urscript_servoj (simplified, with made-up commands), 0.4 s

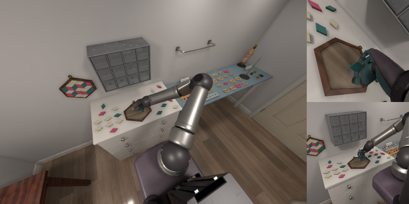R joints 51 68 59 115 53 -35 -101, 540 8 49, 0 0 -100, 99 17 0, 17, tips 17 24 107, 17 68 108, 6 44 67, -10 41 60, -22 40 54. Torso joints 766. Base. Camera 12 121 796, 57 -26 -78, -42 -91 0
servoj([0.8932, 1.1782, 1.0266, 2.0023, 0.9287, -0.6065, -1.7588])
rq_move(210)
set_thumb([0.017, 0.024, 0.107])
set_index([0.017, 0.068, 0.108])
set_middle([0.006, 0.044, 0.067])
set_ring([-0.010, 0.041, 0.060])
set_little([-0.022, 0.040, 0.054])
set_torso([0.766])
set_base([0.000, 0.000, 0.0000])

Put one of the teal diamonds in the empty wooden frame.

servoj([0.6459, 1.2040, 0.9833, 1.8304, 1.1024, -0.4801, -2.0140])
rq_move(250)
set_thumb([0.017, 0.026, 0.106])
set_index([0.018, 0.064, 0.107])
set_little([-0.021, 0.040, 0.054])
